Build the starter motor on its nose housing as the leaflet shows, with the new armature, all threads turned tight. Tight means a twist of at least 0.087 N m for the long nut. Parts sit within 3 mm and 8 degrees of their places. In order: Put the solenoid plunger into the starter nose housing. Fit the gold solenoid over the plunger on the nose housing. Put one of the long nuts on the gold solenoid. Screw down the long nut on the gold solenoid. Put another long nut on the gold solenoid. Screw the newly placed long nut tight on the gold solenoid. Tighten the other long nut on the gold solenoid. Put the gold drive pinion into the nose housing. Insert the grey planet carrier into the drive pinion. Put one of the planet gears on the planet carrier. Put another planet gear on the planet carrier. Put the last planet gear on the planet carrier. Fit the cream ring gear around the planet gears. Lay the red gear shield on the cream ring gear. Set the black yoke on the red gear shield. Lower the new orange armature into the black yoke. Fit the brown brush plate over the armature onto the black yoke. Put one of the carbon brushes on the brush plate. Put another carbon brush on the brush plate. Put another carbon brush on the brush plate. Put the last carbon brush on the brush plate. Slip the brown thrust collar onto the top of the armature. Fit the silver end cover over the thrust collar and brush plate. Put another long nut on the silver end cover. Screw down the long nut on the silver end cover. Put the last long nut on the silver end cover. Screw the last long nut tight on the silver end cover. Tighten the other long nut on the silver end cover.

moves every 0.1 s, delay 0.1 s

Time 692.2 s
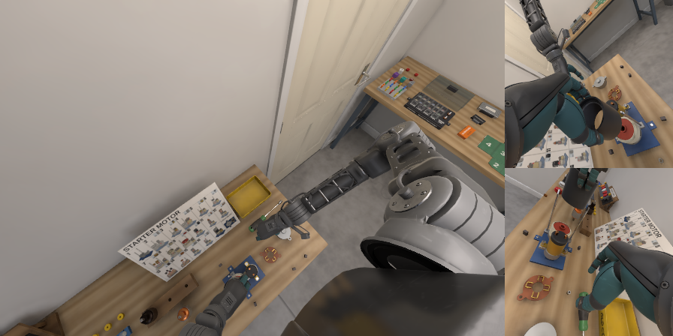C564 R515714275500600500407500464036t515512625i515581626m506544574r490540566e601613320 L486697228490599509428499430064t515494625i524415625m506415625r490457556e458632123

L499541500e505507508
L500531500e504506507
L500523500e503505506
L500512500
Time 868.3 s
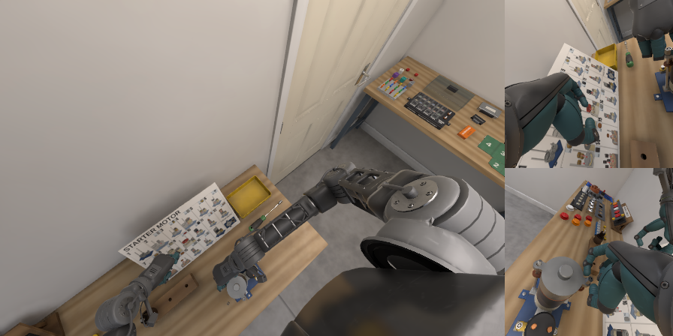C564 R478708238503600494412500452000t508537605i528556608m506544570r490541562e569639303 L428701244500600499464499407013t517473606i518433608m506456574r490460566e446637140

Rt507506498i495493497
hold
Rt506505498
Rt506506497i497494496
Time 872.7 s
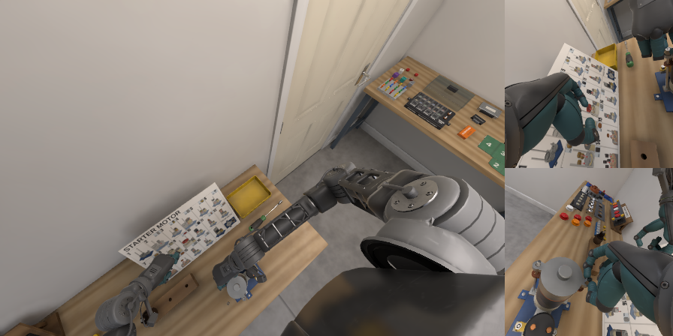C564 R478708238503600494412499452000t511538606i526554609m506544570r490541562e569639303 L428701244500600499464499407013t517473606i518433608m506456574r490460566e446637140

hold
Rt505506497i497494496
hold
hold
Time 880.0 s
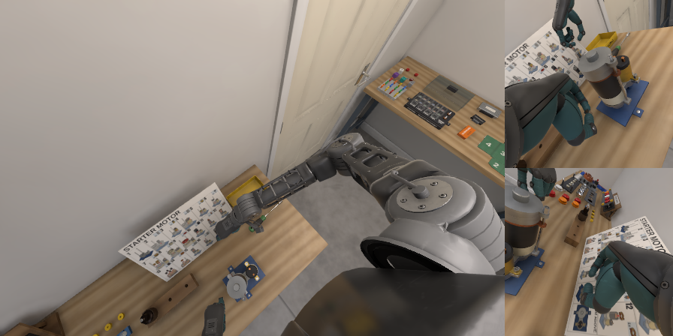C564 R476714276500600499412499452005t517532607i518562608m506543574r490540566e570626320 L474718207508600500511499401001t518465606i519445608m506454562r490457556e506625115

L508475506500519500500e471497487
L512478509500519500500e472500492
L516482511500519500500
L518485512501519500500
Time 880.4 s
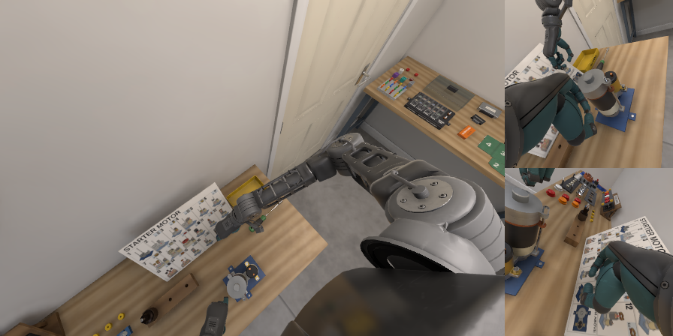C564 R476714276500600499412499452005t517532607i518562608m506543574r490540566e570626320 L478709210507600498483499401001t518465606i519445608m506454562r490457556e495625111

L520488513501520499500
L521491514500520499500
L521492515500519500500e478513511
L521493515500518500500e476513513
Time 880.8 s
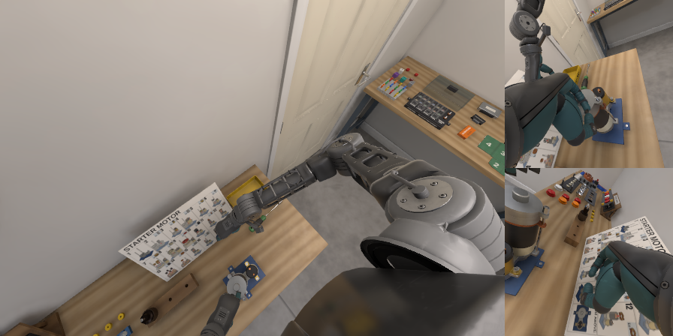C564 R476714276500600499412499452005t517532607i518562608m506543574r490540566e570626320 L487704216506600497456500410001t518465606i519445608m506454562r490457556e487629114

L517499512500516500500
L513504509500512499500
L508504505501507499500
hold
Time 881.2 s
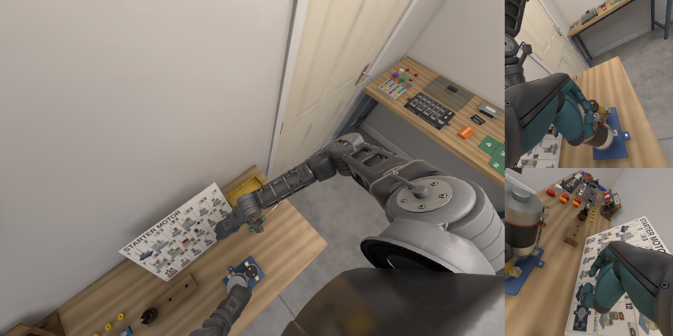C564 R476714276500600499412499452005t517532607i518562608m506543574r490540566e570626320 L493705220506600496441500419001t518465606i519445608m506454562r490457556e482634119

hold
hold
hold
L500501500499499499500
L500502500
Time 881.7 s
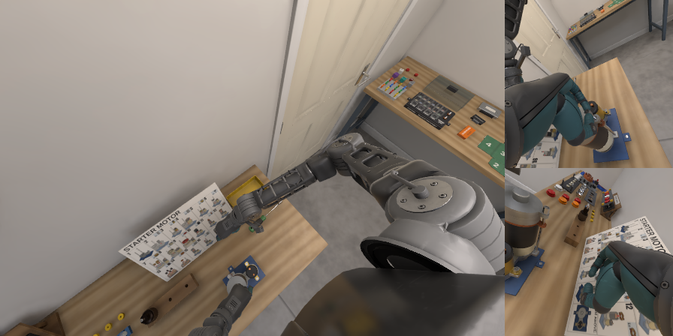C564 R476714276500600499412499452005t517532607i518562608m506543574r490540566e570626320 L493705220507600496441501419001t518465606i519445608m506454562r490457556e481634119

L500504500
L500505500
L500505500
L500504500
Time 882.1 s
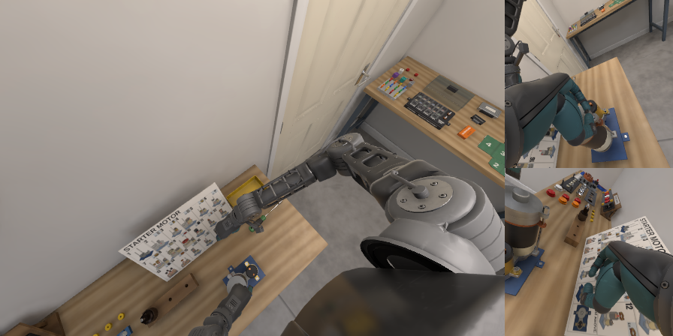C564 R476714276500600499412499452005t517532607i518562608m506543574r490540566e570626320 L493707220507600495441500419001t518465606i519445608m506454562r490457556e482634120

L500504500
L500504500
L500504500
L500504500
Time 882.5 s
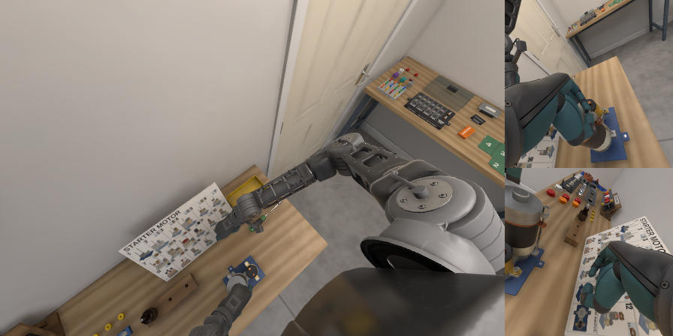C564 R476714276500600499412499452005t517532607i518562608m506543574r490540566e570626320 L493709220507600496441501419001t518465606i519445608m506454562r490457556e482634120

L500503500t500495498i501507495
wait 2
Lt500498499i501504498
Lt501500500i500500501
Lt500502500i500498500
Lt500505501i500496500
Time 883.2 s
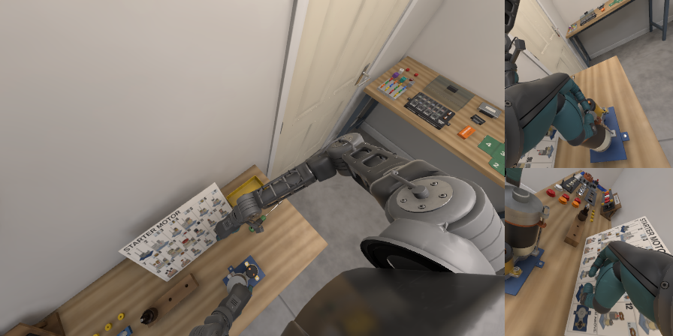C564 R475714276500600499412499452005t517532607i518562608m506543574r490540566e570626320 L493709220507600496441501419001t518466606i519444608m506454562r490457556e482634120

Lt499505500i499496500
Lt500502500i499496500m500500501r500500501
Lt500499500i499496500m500501505r500502505
Lm500502507r500501505
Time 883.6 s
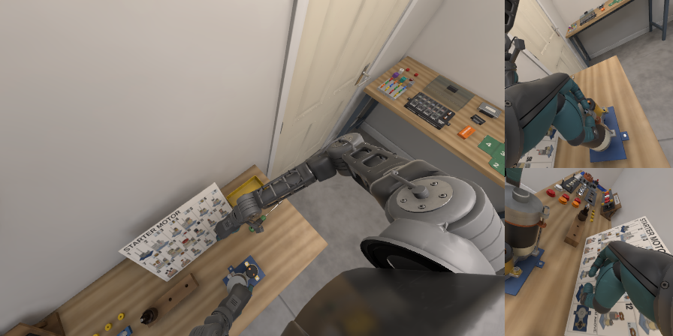C564 R476714276500600499412499452005t517532607i518562608m506543574r490540566e570626320 L493709220507600495441500419008t517470606i518439608m506455563r490457556e482634120

Li500499500m500502508r500501505
Lm500500506r500501505
Lm500501503r500501505
Lm500500502
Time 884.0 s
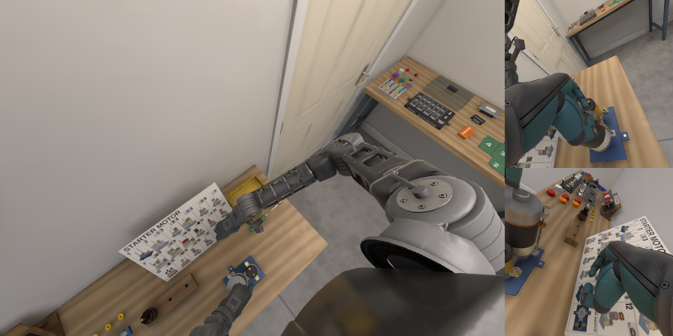C564 R476714276500600499412499452005t517532607i518562608m506543574r490540566e570626320 L493709220507600496441501419007t518469607i518437608m506457572r490460564e482634120

hold
Lt500499500m500499501
L500500499
L499500499
L499500499500500501500
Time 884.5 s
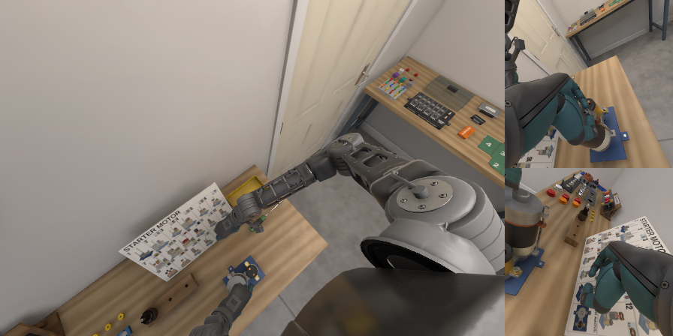C564 R476714276500600499412499452005t517532607i518562608m506543574r490540566e570626320 L493709220507600496441501419006t518468607i518437608m506456574r490460566e482634120

hold
hold
hold
Lt500496500i501506500
hold
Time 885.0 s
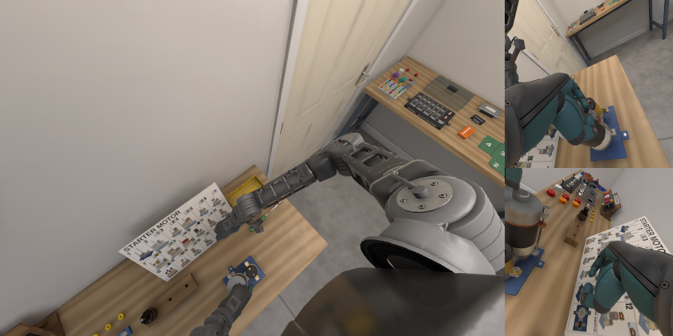C564 R476714276500600499412499452005t517532607i518562608m506543574r490540566e570626320 L492709220506600496441500419005t518467607i518439608m506456574r490460566e482634120

Li501506500
Lt500498500i501506500
Lt500502499i500502498
Lt500499498i500503497m500500498r500500498
Lt501496497i501505496m500500497r500500497
Lm500500497r500500497
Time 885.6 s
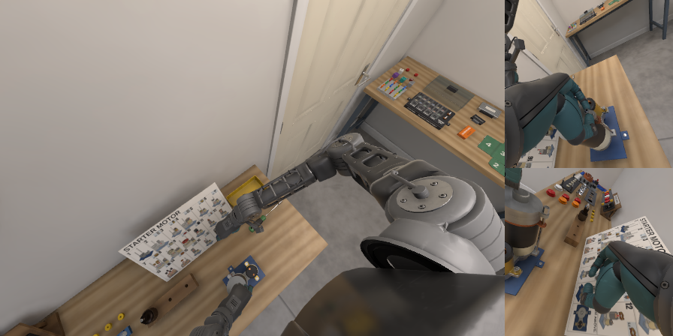C564 R476714276500600499412499452005t517532607i518562608m506543574r490540566e570626320 L492709220506600496441500419001t518465606i519443608m506456573r490460565e482634120

Lt500495498i501507497m500500497r500500497
Lm500500497r500500497
Lm500500497r500500497
Lm500500497r500499497
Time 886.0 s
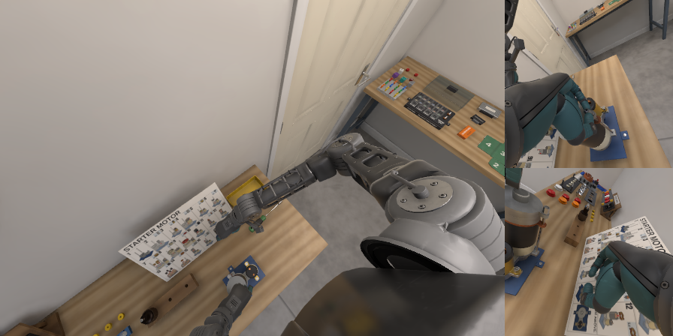C564 R476714276500600499412499452005t517532607i518562608m506543574r490540566e570626320 L492709220506600496441500419000t518465606i519444608m506456569r490460561e482634120

Lm500500497r500499497
Lm500500497
Lm500500497r500499498
hold
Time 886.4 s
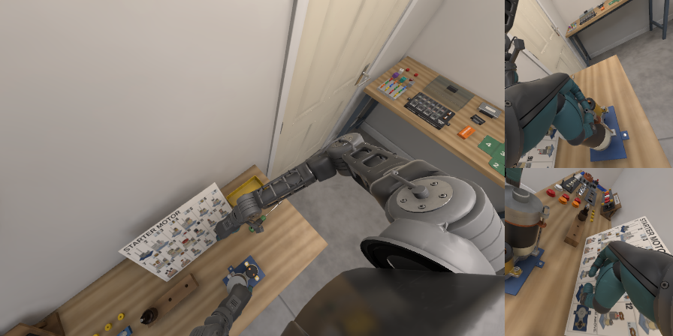C564 R476714276500600499412499452005t517532607i518562608m506543574r490540566e570626320 L492709220506600496441500419000t517464606i519444608m507456565r490459557e482634120

hold
Lm500499499r500499499
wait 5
Lt501497498i501502498m500500501r500500501
Lt500502500i500496500m500500502r500501502
Lt500503500i500495500m500500503
Lr500501502
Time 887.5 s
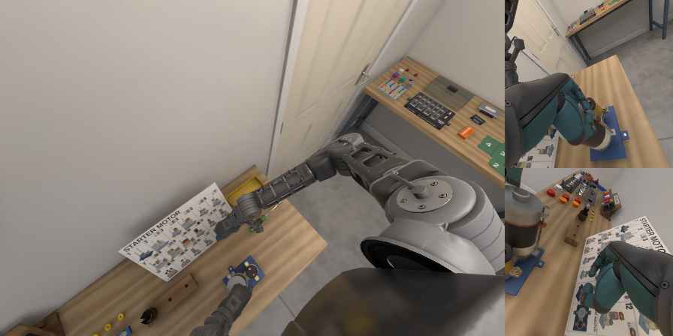C564 R476714276500600499412499452005t517532607i518562608m506543574r490540566e570626320 L492709220506600495441500419002t518465605i519441608m507455564r490458557e482634120

Lt501501500m500500502r500500502
Li499500500m500500502r500500502
Li500501500
Lt500497499i500504499m500500502r500500501
Lt500493498i501509498r500500501
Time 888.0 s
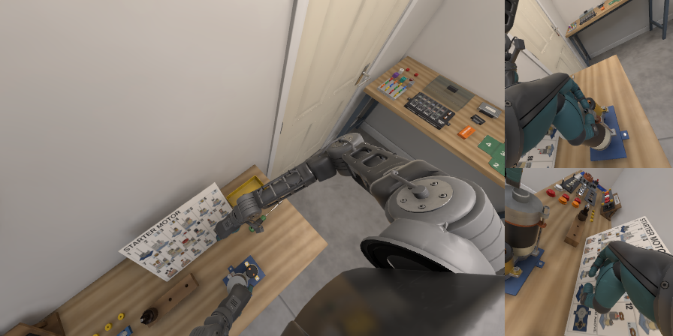C564 R476714276500600499412499452005t517532607i518562608m506543574r490540566e570626320 L492709220506600496441500419003t519466605i518440608m507455568r490458560e482634120

Lt500491497i501511497
Lt499492498i502509497r500500501
hold
Lt499493497i502508496
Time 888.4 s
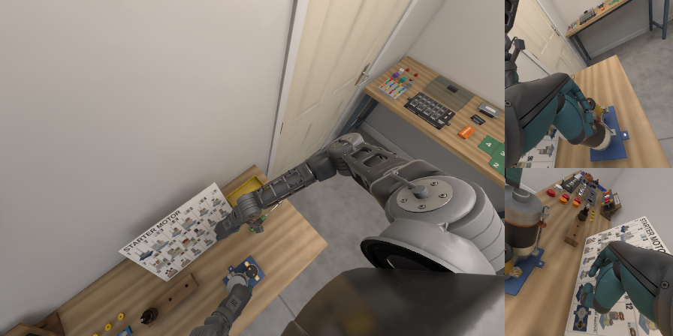C564 R476714276500600499412499452005t517532607i518562608m506543574r490540566e570626320 L492709220506600496441500419000t517464606i519444609m507455569r490458561e482634120

Lt499492496m500500501
Lt498492496i501509495
hold
Lt499491497i502509496
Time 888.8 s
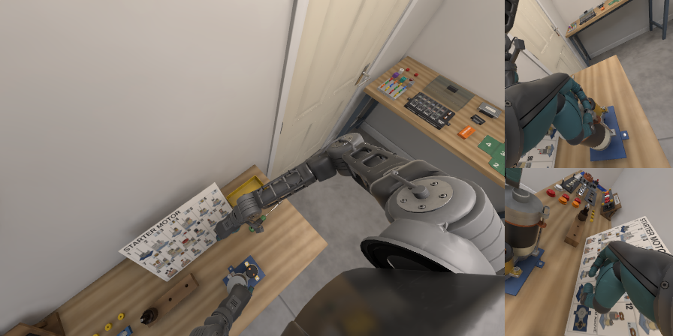C564 R476714276500600499412499452005t517532607i518562608m506543574r490540566e570626320 L492709219506600496441500419000t515463606i520444609m507455569r490458561e482634120

hold
Li500509496
Lt497499500i501501499r500500501
Lt496502500i503499499
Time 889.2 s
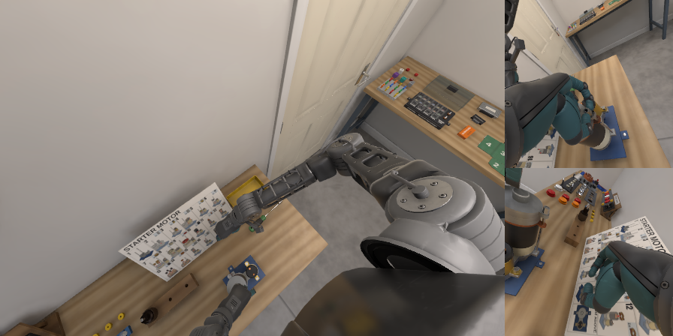C564 R476714276500600499412499452005t517532607i518562608m506543574r490540566e570626320 L492709219506600496441500419000t512462606i525445609m507455569r490458561e482634120

Lt496502499i503498499
Lt500503500i500497500
Lt505503500i496496500
Lt508503500i492496500
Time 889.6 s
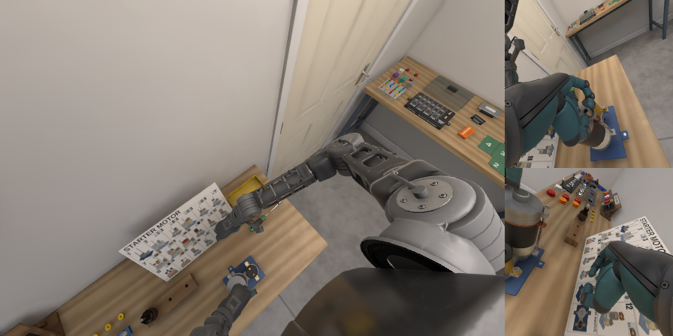C564 R476714276500600499412499452005t517532607i518562608m506543574r490540566e570626320 L492709220506600496441500419001t511465606i526442608m507455569r490458562e482634120

Lt508502500i492497500
Lt505499499i496501499
Lt502495498i499507498
Lt501491497i501510497
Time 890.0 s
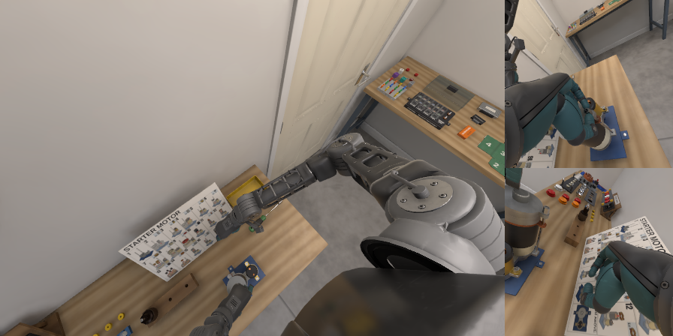C564 R476714276500600499412499452005t517532607i518562608m506543574r490540566e570626320 L492709220506600496441500419001t518465605i518442607m507455569r490458562e482634120

Lt499492498i502510497
hold
Lt499492497
Lt499492497
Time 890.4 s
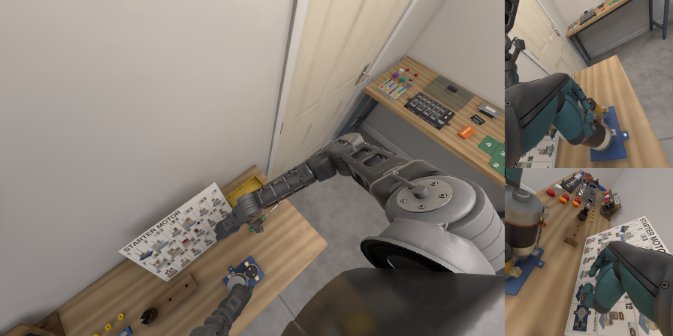C564 R476714276500600499412499452005t517532607i518562608m506543574r490540566e570626320 L492709220506600496441500419000t517464606i520444609m507455569r490458562e482634120

Lt499492496
L500501500t498491496i501509495
hold
Lt499491497i501510496
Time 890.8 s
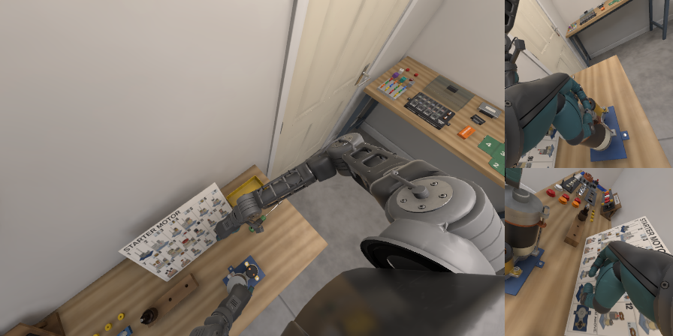C564 R476714276500600499412499452005t517532607i518562608m506543574r490540566e570626320 L492709220506600496441500419000t514463606i521443609m507455569r490458562e482634120

Lt500490497
Lt497498500i503503499
Lt496500499i504500499
Lt496502499i505498499
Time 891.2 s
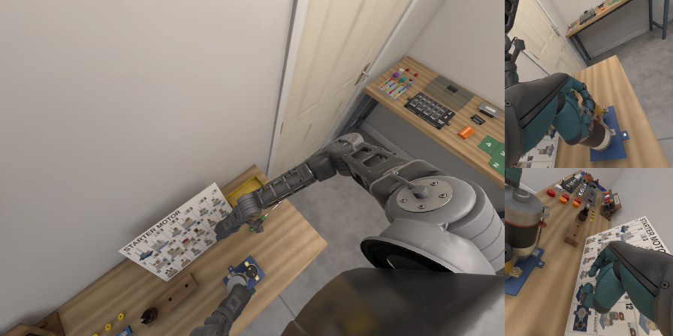C564 R476714276500600499412499452005t517532607i518562608m506543574r490540566e570626320 L492709220506600496441500419000t510462606i525445609m507455569r490458562e482634120

Lt499502499i502497499
Lt503503500i498496500
Lt507503500i493496500
Lt509503500i492497500
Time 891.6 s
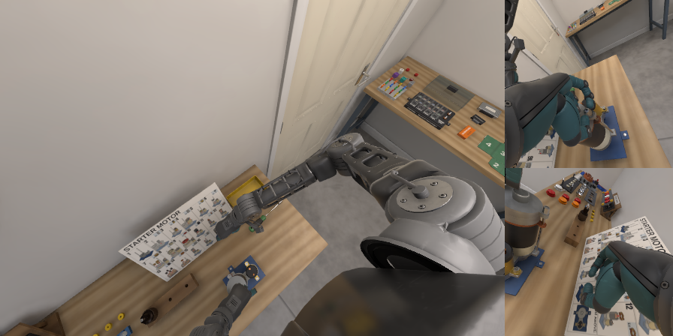C564 R476714276500600499412499452005t517532607i518562608m506543574r490540566e570626320 L492709220506600496441500419003t512466605i524441608m507455569r490458562e482634120

Lt506500500i494500500
Lt503497499i498505499
Lt501493498i500509498
Lt501491497i502510497
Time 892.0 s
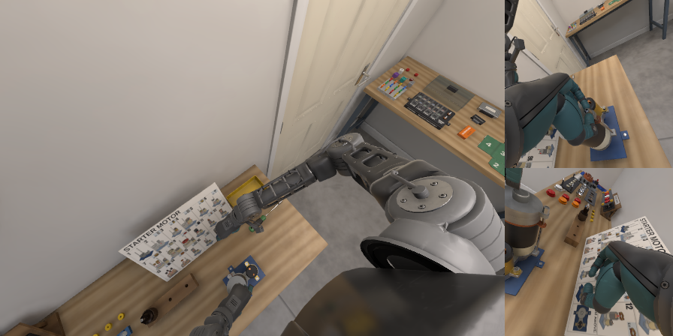C564 R476714276500600499412499452005t517532607i518562608m506543574r490540566e570626320 L492709220506600496441500419001t518465605i518443608m507455569r490458562e482634120

Lt499492497
Lt499492497i502509496
Lt499492497
Lt500492497
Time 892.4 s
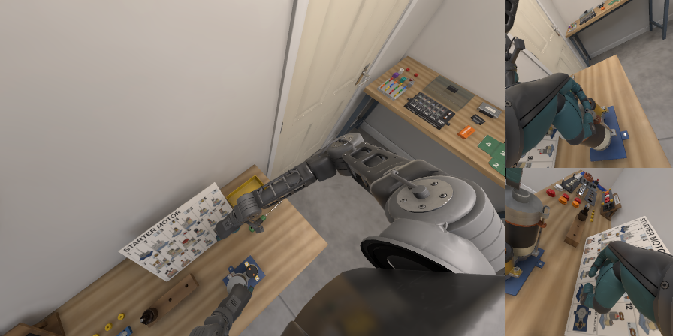C564 R476714276500600499412499452005t517532607i518562608m506543574r490540566e570626320 L492709220506600496441500419000t516464606i520444609m507455569r490458562e482634120

Lt500491497
Li501509496
Lt500491497
Lt500491496
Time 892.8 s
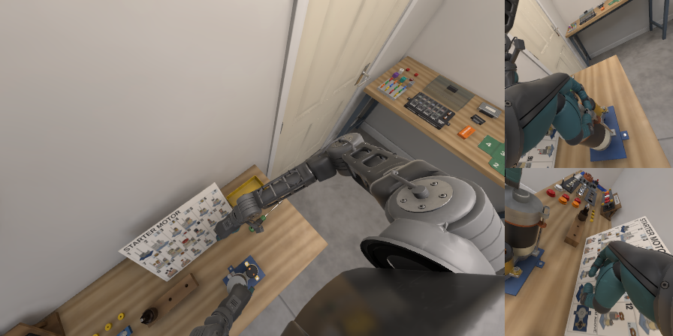C564 R476714276500600499412499452005t517532607i518562608m506543574r490540566e570626320 L492709220506600496441500419000t513463606i523445609m507455569r490458562e482634120

Lt501490496
Lt497500499i502500499
Lt496502499i504498499
hold
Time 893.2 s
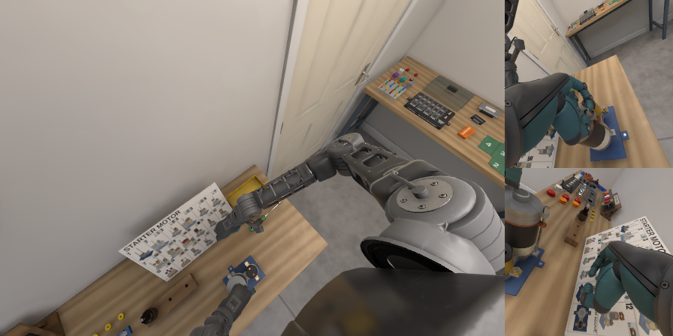C564 R476714276500600499412499452005t517532607i518562608m506543574r490540566e570626320 L492709220506600496441500419000t509463605i526445608m507455569r490458562e482634120

Lt501503500i500497500
Lt506503500i495496500
Lt509503500i492496500
Lt508501500i493498500
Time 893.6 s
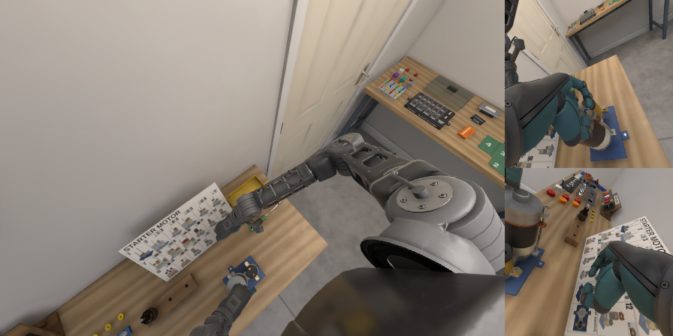C564 R476714276500600499412499452005t517532607i518562608m506543574r490540566e570626320 L492709220506600496441500419003t514466605i522440608m507455569r490458562e482634120

Lt505498500i497502499
Lt502494499i500507498
Lt501491497i502510497
Lt499492497i501510497
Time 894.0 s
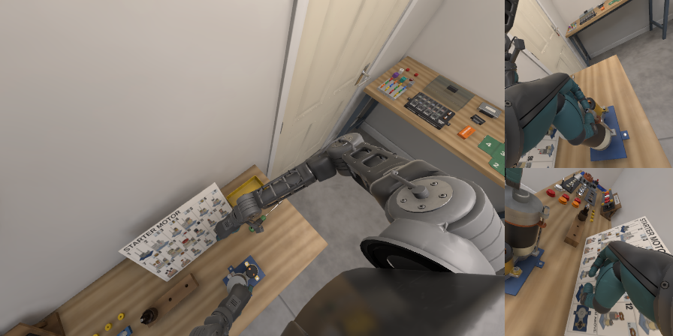C564 R475714276500600499412499452005t517532607i518562608m506543574r490540566e570626320 L492709220506600496441500419001t518465605i519443608m507455569r490458562e482634120

Lt499492497
Li501509496
Lt499492496
Lt499491496i503509495
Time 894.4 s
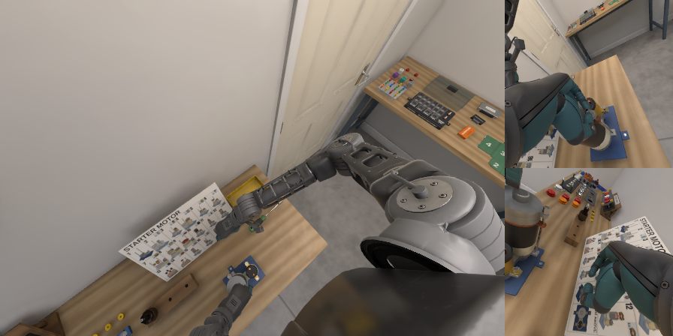C564 R476714276500600499412499452005t517532607i518562608m506543574r490540566e570626320 L492709220506600496441500419000t516464606i519444609m507455569r490458562e482634120

Lt499491496
Lt500491497
Lt500491497i499509496
Lt501491497
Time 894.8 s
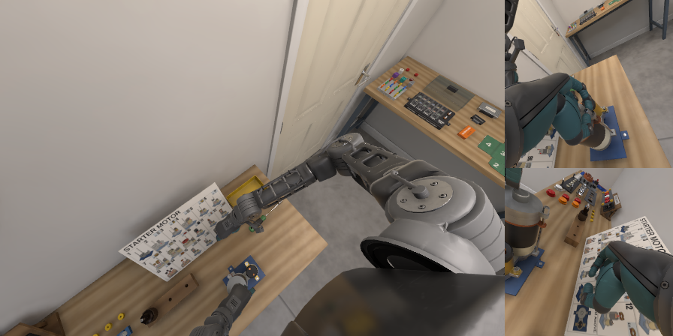C564 R476714276500600499412499452005t517532607i518562608m506543574r490540566e570626320 L492709220506600495441500419000t512463606i523445609m507455569r490458562e482634120

Lt498499500i502501499
Lt497501500i504499499
Lt496502499i503497499
Lt499502500i501497500
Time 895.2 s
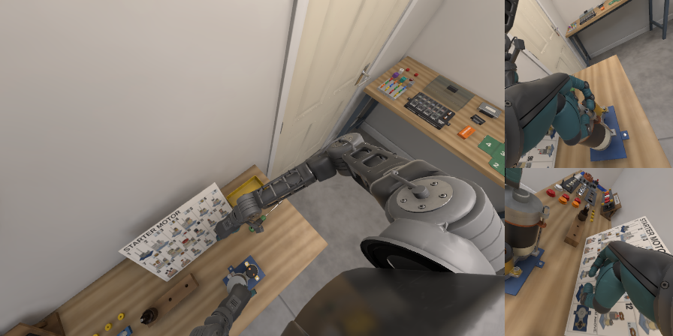C564 R476714276500600499412499452005t517532607i518562608m506543574r490540566e570626320 L492709220506600496441500419000t509463606i527445608m507455569r490458562e482634120

Lt504503500i496496500
Lt509503500i493496500
Lt509503500i492497500
Lt506500499i495501499
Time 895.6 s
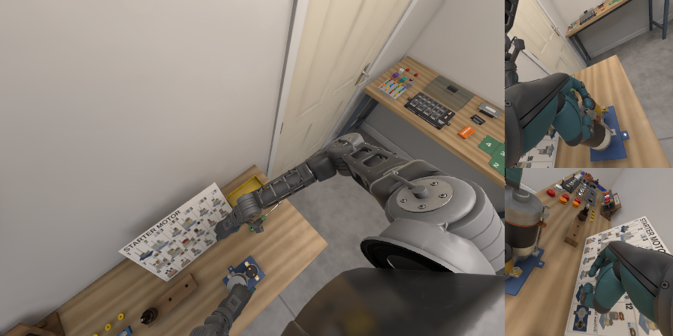C564 R476714276500600499412499452005t517532607i518562608m506543574r490540566e570626320 L492709220506600496441500419004t516467606i520440608m507455569r490458562e482634120

Lt502496499i498506499
Lt501492498i501510498
Lt500491497i501510497
Lt499492497i502509496
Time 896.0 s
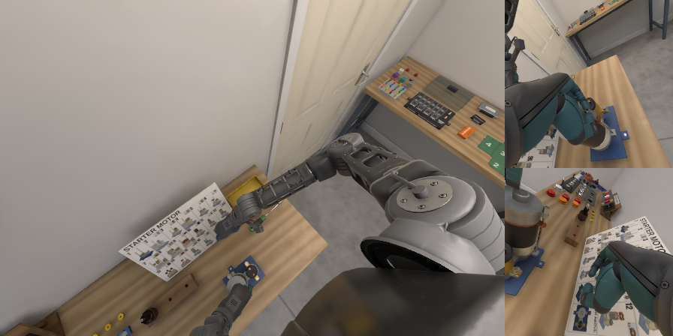C564 R475714276500600499412499452005t517532607i518562608m506543574r490540566e570626320 L492709220506600496441500419001t518465606i518443609m507455569r490458562e482634120

hold
Lt499492497
Lt499492496
Lt499491496
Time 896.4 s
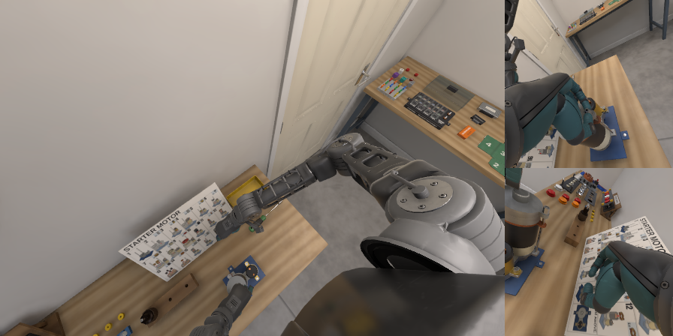C564 R476714276500600499412499452005t517532607i518562608m506543574r490540566e570626320 L492709220506600496441500419000t515464606i519444609m507455569r490458562e482634120

Li502509496
Lt500491497
Li501509496
Lt501490496i499509495
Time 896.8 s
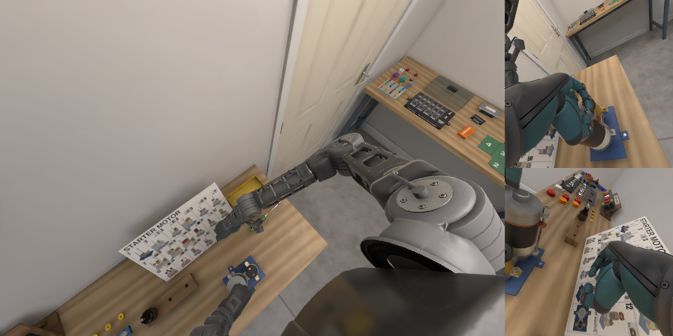C564 R476714276500600499412499452005t517532607i518562608m506543574r490540566e570626320 L492709220506600496441500419000t512463606i524445609m507455569r490458562e482634120

Lt497500500i503500499
Lt496502500i503497499
hold
Lt502503500i498496500
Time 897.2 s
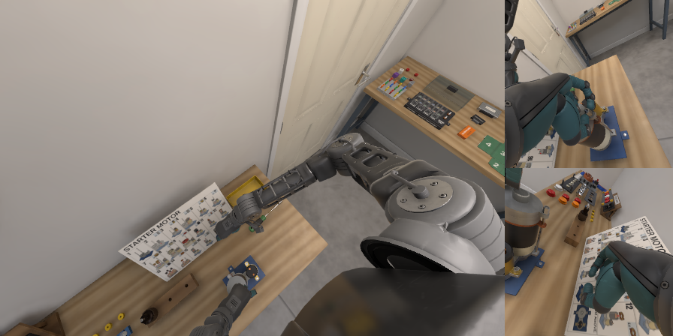C564 R475714276500600499412499452005t517532607i518562608m506543574r490540566e570626320 L492709220506600496441500419000t508464606i527444608m507455569r490458562e482634120

Lt507503499i494496500
Lt509503499i491497500
Lt507501500i494499500
Lt504498500i498503499
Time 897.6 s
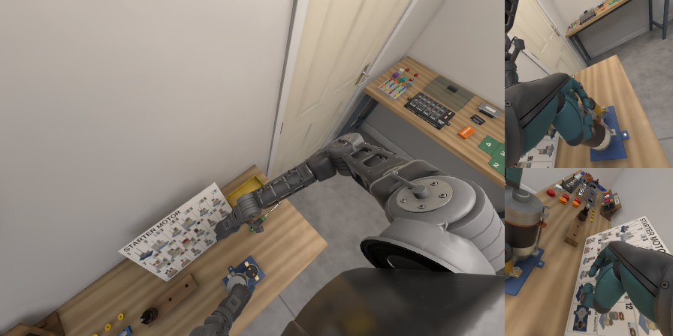C564 R476714276500600499412499452005t517532607i518562608m506543574r490540566e570626320 L492709220506600496441500419004t517467605i519440608m507455569r490458562e482634120

Lt501494499i500508498
Lt500491497i501510497
Lt499492497i501509497
Lt499492497
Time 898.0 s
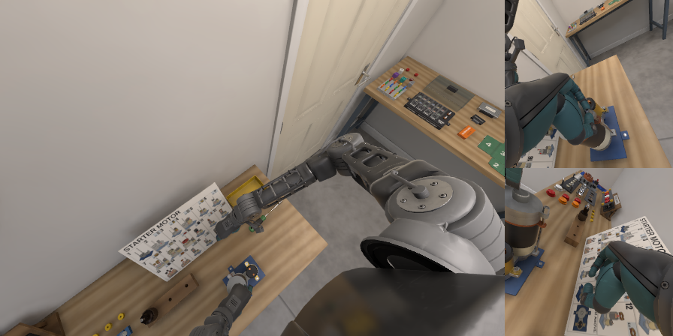C564 R476714276500600499412499452005t517532607i518562608m506543574r490540566e570626320 L492709220506600496441500419000t517465606i518444608m507455569r490458562e482634120

Li502508496
Lt499492496
Lt499491496
Lt499491496i502509496
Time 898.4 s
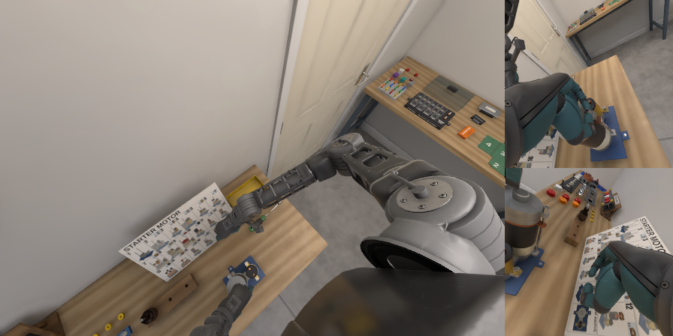C564 R476714276500600499412499452005t517532607i518562608m506543574r490540566e570626320 L492709220506600496441500419000t516464606i520444609m507455569r490458562e482634120

Lt499490496
Li501510496
hold
Lt497499500i501502499
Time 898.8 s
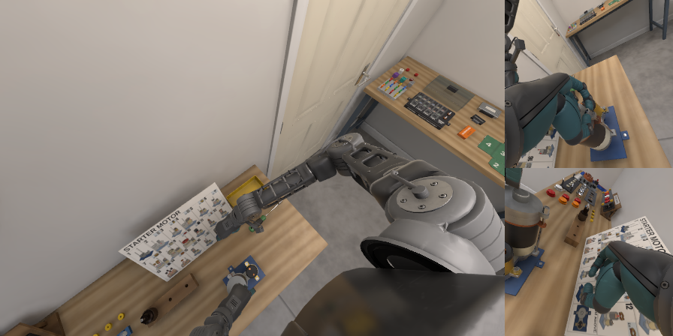C564 R476714276500600499412499452005t517532607i518562608m506543574r490540566e570626320 L492709220506600496441500419000t512463606i525446609m507455569r490458562e482634120

Lt496501500i503498499
Lt497502500
Lt500503499i500496499
Lt505503499i496496500
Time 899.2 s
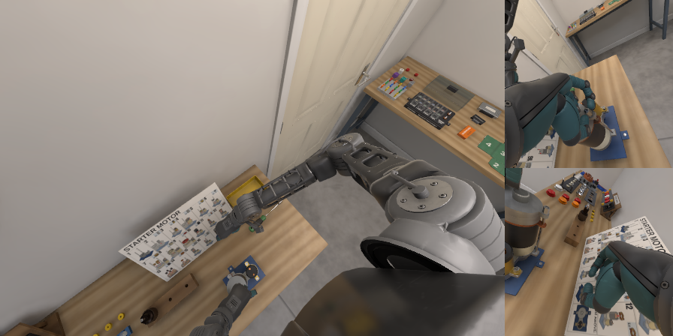C564 R475714276500600499412499452005t517532607i518562608m506543574r490540566e570626320 L492709220506600496441500419000t509464606i527443608m507455569r490458562e482634120

Lt508503500i492496500
Lt508502500i492498500
Lt505499500i495502500
Lt502495499i499507499
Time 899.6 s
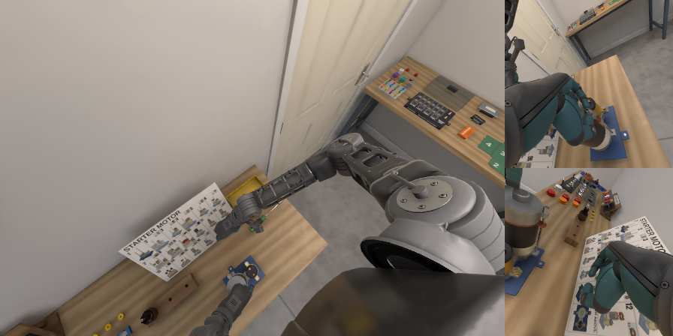C564 R476714276500600499412499452005t517532607i518562608m506543574r490540566e570626320 L492709220506600496441500419004t518467605i518440608m507455569r490458562e482634120

Lt501491497i502510497
Lt499491497i502510496
hold
Lt499492497
